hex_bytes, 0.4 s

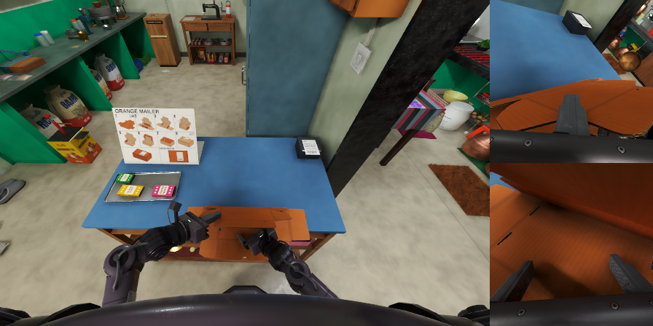R 23 760 274, -44 61 66, 83 0 56, 100. L -98 601 264, 69 43 58, 72 -40 -56, 0. Base. Head 0 50. Camera 1578, 0 77 64, 100 0 0

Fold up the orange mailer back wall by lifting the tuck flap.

801805808800800800168BC06529358517C57BDFF4800800800800800
